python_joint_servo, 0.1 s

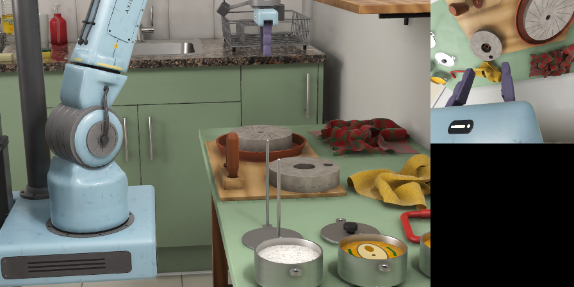R joints -37 18 0 92 -24 84 16, 442 288 1078, 0 0 -100, 5 100 0, 51. Torso joints 453. Camera 194 -1308 1285, 8 96 -26, 100 -9 -2
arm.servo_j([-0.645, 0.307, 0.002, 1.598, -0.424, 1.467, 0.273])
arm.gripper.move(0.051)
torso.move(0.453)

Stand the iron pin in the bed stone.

arm.servo_j([-0.669, 0.303, -0.019, 1.652, -0.394, 1.404, 0.437])
arm.gripper.move(0.030)
